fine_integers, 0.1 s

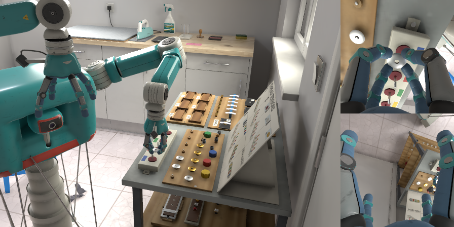R 438 -88 1156, 0 0 -100, 0 100 0, 126, tips 0 -73 123, 72 0 123, 0 72 123, -72 0 123. L 423 232 879, -1 0 -100, -8 -100 0, 23, tips 0 17 123, 19 0 123, 0 -19 123, -18 0 123. Base. Camera 1072 -431 1450, -60 68 -42, 75 67 2
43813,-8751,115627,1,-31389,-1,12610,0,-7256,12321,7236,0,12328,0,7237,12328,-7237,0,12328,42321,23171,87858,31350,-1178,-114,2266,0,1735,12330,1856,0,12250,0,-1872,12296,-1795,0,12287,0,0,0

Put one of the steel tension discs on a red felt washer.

43781,-8760,115652,1,-31405,-1,12610,0,-7253,12323,7235,0,12329,0,7235,12329,-7235,0,12329,40607,23377,87920,31348,-1181,-165,785,0,1314,12206,1601,0,12092,0,-1454,12140,-1427,0,12147,-2,0,0
